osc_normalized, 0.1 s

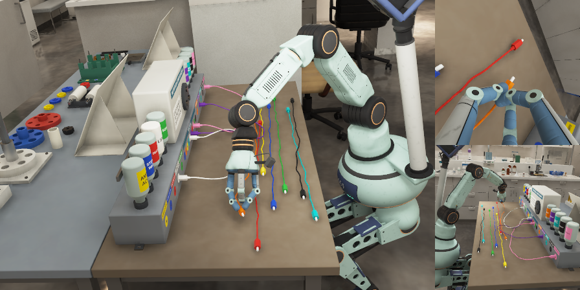R 559 328 58, 24 53 -81, 95 5 31, 6, tips 0 -7 145, -11 -6 127, -7 11 149. Base. Camera 819 1266 767, -19 -86 -47, -96 26 -9

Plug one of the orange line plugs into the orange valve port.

[0.000, -0.098, 0.026, -0.016, 0.020, -0.103, 1.00, 0.000, 0.000, 0.000, 0.000, 0.000, 0.000, 0.000, 0.000, 0.000, 0.000, 0.000, 0.000]
